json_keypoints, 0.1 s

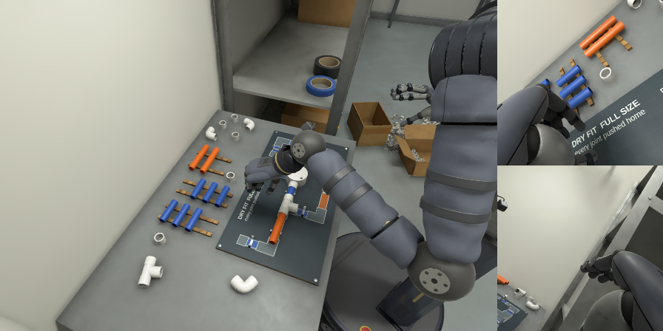R 259 -102 152, 61 61 -50, 36 35 86, 96, tips 15 -12 123, 21 106 124, 4 106 125, -13 107 122, -28 104 102. L 331 400 86, -2 2 -100, -86 -52 0, 14, tips 15 -26 124, 15 -67 126, 7 -44 74, -10 -40 66, -22 -39 59. Camera -36 718 700, 54 -41 -73, -61 -79 -1
{"right": {"points": [185.0, -174.7, 211.9, 238.1, -122.3, 101.4, 279.4, -81.1, 201.7], "thumb": [14.9, -12.1, 123.1], "index": [21.1, 105.7, 124.2], "middle": [4.0, 106.4, 125.3], "ring": [-12.5, 106.7, 121.6], "little": [-28.1, 104.4, 102.2]}, "left": {"points": [333.0, 397.3, 205.7, 316.4, 391.4, 85.8, 345.8, 409.0, 85.7], "thumb": [15.1, -26.3, 124.1], "index": [15.5, -67.1, 125.5], "middle": [6.6, -44.1, 74.1], "ring": [-10.0, -39.9, 66.1], "little": [-21.7, -38.9, 59.5]}}

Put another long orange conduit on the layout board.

{"right": {"points": [184.9, -174.6, 211.9, 238.0, -122.3, 101.4, 279.4, -81.2, 201.7], "thumb": [14.9, -12.0, 123.1], "index": [21.1, 105.6, 124.3], "middle": [3.9, 106.3, 125.3], "ring": [-12.6, 106.7, 121.6], "little": [-28.2, 104.3, 102.2]}, "left": {"points": [388.5, 400.8, 206.6, 371.9, 394.7, 86.7, 401.4, 412.5, 86.6], "thumb": [15.1, -26.9, 124.1], "index": [15.4, -66.8, 125.5], "middle": [6.6, -44.1, 74.2], "ring": [-10.1, -39.8, 66.2], "little": [-21.4, -38.8, 59.4]}}
